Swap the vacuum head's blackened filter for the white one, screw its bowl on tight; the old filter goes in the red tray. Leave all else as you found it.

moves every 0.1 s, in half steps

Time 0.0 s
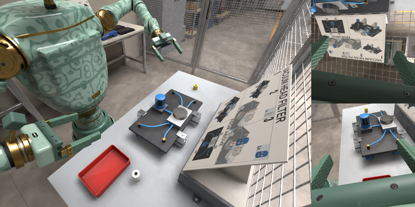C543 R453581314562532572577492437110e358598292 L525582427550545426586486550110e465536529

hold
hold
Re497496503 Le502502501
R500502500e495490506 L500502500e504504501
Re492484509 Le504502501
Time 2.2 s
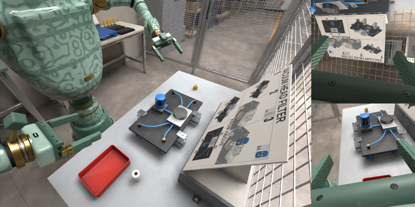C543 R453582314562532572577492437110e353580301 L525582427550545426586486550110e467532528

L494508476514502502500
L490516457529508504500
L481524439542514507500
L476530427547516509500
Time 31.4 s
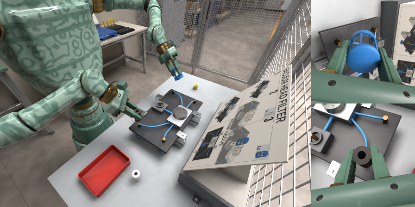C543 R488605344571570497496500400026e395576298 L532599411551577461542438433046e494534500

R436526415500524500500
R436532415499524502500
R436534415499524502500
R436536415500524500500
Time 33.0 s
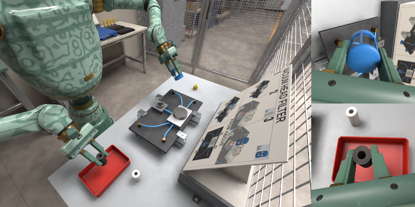C543 R458622306565570471460500408026e362565287 L532599411551577461542438433046e494534500

R501544496
R500556497
R500550497
R500534497
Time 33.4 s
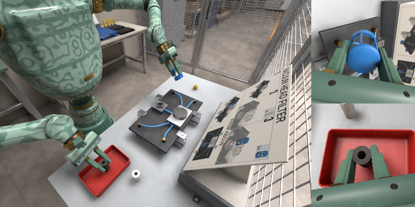C543 R459633305565570471460500408026e362569290 L532599411551577461542439433046e494534500

R497518500
R497508500500500500520
hold
R500500500
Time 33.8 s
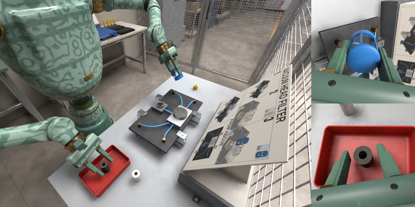C543 R458635305565570471460500408046e362570290 L532599411551577461542438433046e494534500

hold
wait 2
R500490500
R500478500
R500462500
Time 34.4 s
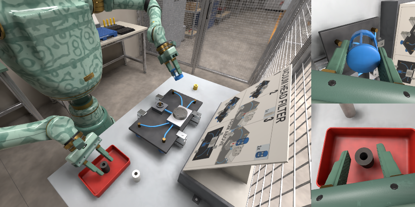C543 R458632305565570471460500408046e362569290 L532599411551577461542438433046e494534500

R504450501500500500514
R518452497502498504500
R535462493502496507500
R559480490503494508500
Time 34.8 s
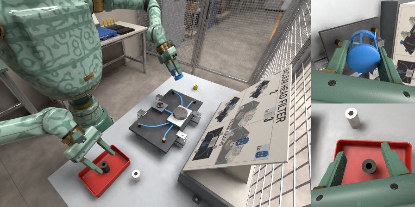C543 R462623304564572473461499408060e365566287 L532599411551577461542438433046e494534500

R574496487505494512500
R574504487505494512500
R564504490504494511500
R545504494503496508500
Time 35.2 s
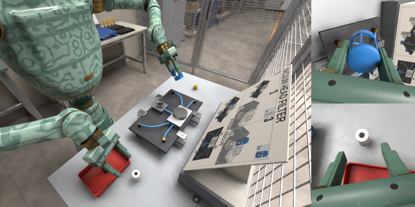C543 R477623302559578478465500406060e380568288 L532599411551577462542439433046e494534500

R527502497502498504500
R511500499
hold
hold
R498500499
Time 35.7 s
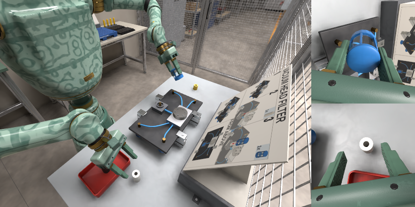C543 R482623301557579479466500406060e383568289 L532599411551577461542438433046e494534500

hold
R501502498
R504508498
R507520495
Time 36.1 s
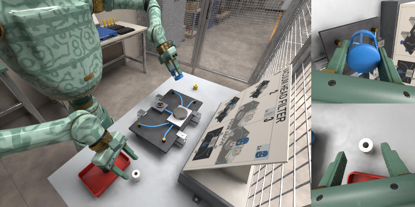C543 R483625301557579479466500406060e384568289 L532599411551577461542438433046e494534500

R513532491
R518540489
R520540489
R515534489
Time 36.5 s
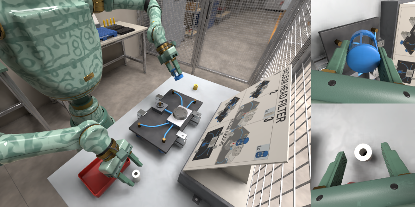C543 R486633298557580479466500406060e387571292 L532599411551577461542439433046e494534500

R509522492
R505512497
hold
hold
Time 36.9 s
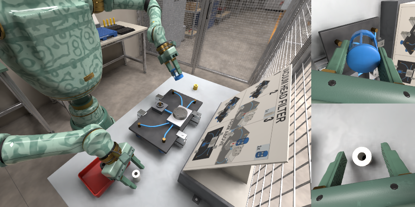C543 R488636297557579479466500406060e389572293 L532599411551577461542438433046e494534500

R497500500500500500460
R497500500500500500460
R498500499500500500472
R500500500
hold
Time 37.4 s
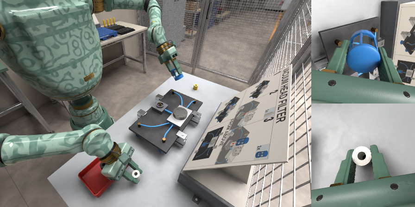C543 R488636297557579479466500406026e389572293 L532599411551577461542438433046e494534500

hold
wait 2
R500488500
R500476503
R502460513500498500500
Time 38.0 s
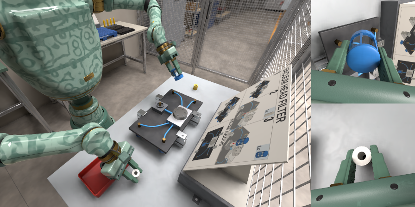C543 R488635297557579479466500406026e388571292 L532599411551577461542439433046e494534500

R508448528500494500500
R516440548502488501500
R521438568500484503500
R522436575499482502500
